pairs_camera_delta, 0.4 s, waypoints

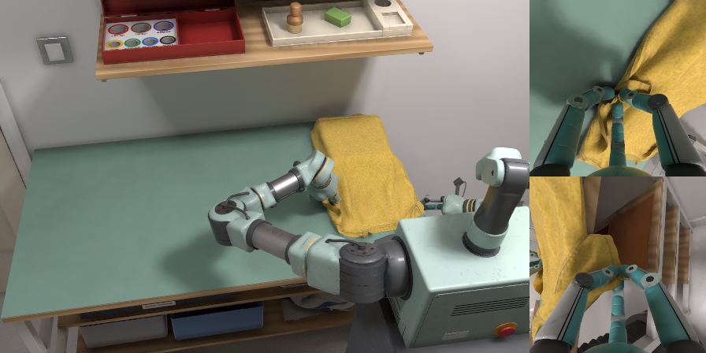R 490 102 1718, -75 3 66, 42 80 44, 3, tips 0 -8 148, 8 5 149, -9 6 149. L 185 56 1633, 21 33 92, 18 -94 29, 12, tips 0 12 147, 13 -7 147, -14 -8 147. Base. Camera 1993, 1 -71 -70

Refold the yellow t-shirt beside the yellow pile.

R: position x=+0 y=+0 z=+0 grip=+21 thumb thumb_x=+0 thumb_y=+25 thumb_z=-16 index index_x=-30 index_y=-17 index_z=-25 middle middle_x=+31 middle_y=-19 middle_z=-26 | L: position x=+1 y=+0 z=-3 grip=-12 thumb thumb_x=+0 thumb_y=-8 thumb_z=+0 index index_x=-8 index_y=+5 index_z=+0 middle middle_x=+8 middle_y=+4 middle_z=+0 | base forward=+0 left=+0 turn_left=+0.0
